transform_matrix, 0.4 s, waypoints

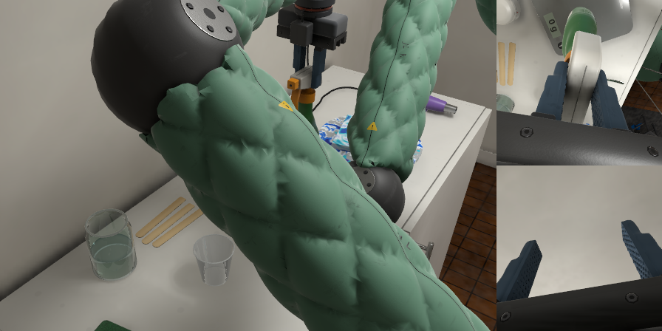R 599 84 328, 99 0 -11, 0 100 0, 81. L 637 -217 315, 0 0 -100, -100 0 0, 24. Camera 237 535 716, 47 -67 -57, -81 -58 1
right matrix: -0.106 -0.003 0.994 0.599 -0.005 1.000 0.003 0.084 -0.994 -0.005 -0.106 0.328; gripper: 0.081
left matrix: 0.000 -1.000 -0.002 0.637 -1.000 0.000 -0.002 -0.217 0.002 0.002 -1.000 0.315; gripper: 0.024

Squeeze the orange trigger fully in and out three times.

right matrix: -0.106 -0.004 0.994 0.599 -0.005 1.000 0.004 0.084 -0.994 -0.004 -0.106 0.328
left matrix: 0.000 -1.000 -0.004 0.627 -1.000 0.000 0.000 -0.241 0.000 0.004 -1.000 0.244; gripper: 0.001
